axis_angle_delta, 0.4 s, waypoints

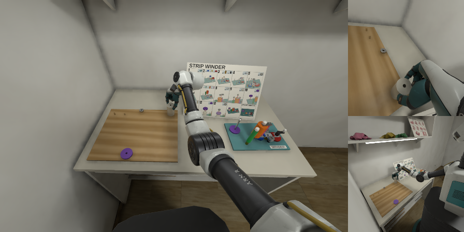R 678 -80 79, -11 18 -98, 87 50 0, 24, tips 15 19 124, 15 73 125, 6 44 71, -10 40 62, -21 39 56. Base. Head -8 43. Camera 103 -14 598, 68 -10 -72, -14 -99 1

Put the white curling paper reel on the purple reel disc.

position: -1.5 -3.0 6.0; rotation: -0.05 -0.67 0.74 0.3; gripper: 1.0; thumb: 0.1 1.0 -0.2; index: 0.1 -1.1 -0.2; middle: 0.0 0.0 -0.4; ring: 0.0 0.0 -0.4; little: 0.0 0.1 -0.4
base: 0.0 0.0 0.0
